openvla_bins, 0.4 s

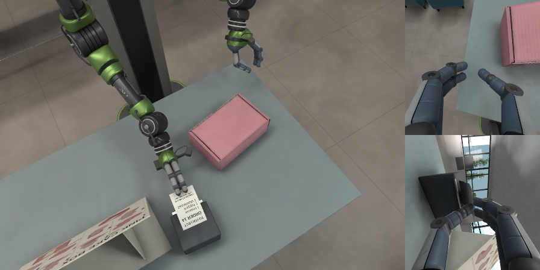R -65 170 943, 39 74 -55, -8 -56 -82, 0, tips 0 -5 144, 12 7 146, -12 7 146. L 179 -250 1116, 49 67 57, -78 62 -5, 20, tips 0 19 146, 12 -17 146, -12 -18 146. Base. Camera 1004, -4 -48 -87

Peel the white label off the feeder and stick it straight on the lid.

120 103 114 135 125 130 0 128 128 128 128 128 128 128 128 128 128 128 128 128 128 128 41 128 128 128 128 128 128 128 128 128 128 128 128
